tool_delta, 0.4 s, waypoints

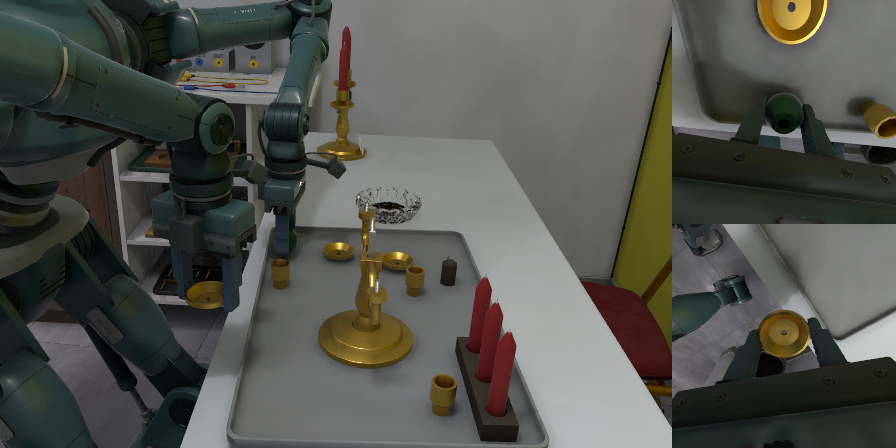R -139 397 663, 0 100 -1, 92 -1 -40, 54. L -70 483 992, 0 100 0, -14 0 -99, 39. Base. Camera 519, 1 41 91, 100 -4 0

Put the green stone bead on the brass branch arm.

R500500500501500499494 L527539434501500500492 B500500500
